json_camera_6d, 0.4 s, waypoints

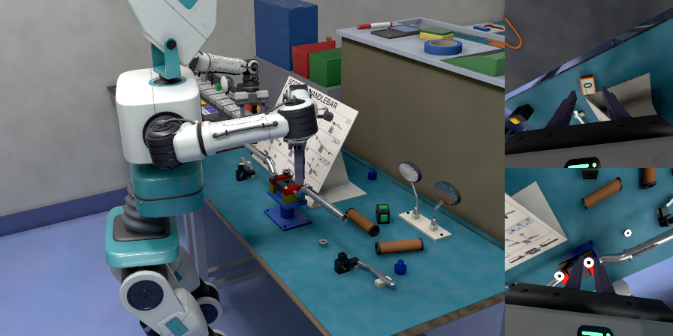R 142 31 1805, 5 91 41, -19 41 -89, 23. L 7 -136 2371, 7 98 17, 99 -9 10, 62. Base. Camera 930, -5 -91 -41
{"right": {"position": [0.142, 0.031, 1.805], "rotation": [0.981, 0.036, -0.192, -0.189, 0.413, -0.891], "gripper": 0.023}, "left": {"position": [0.007, -0.136, 2.371], "rotation": [-0.109, -0.158, 0.982, 0.991, -0.090, 0.095], "gripper": 0.062}, "base": [0.000, 0.000, 0.000]}

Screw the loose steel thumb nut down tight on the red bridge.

{"right": {"position": [0.142, 0.031, 1.806], "rotation": [0.416, 0.357, -0.836, -0.908, 0.211, -0.362], "gripper": 0.000}, "left": {"position": [0.007, -0.135, 2.371], "rotation": [-0.107, -0.155, 0.982, 0.992, -0.089, 0.094], "gripper": 0.062}, "base": [0.000, 0.000, 0.000]}
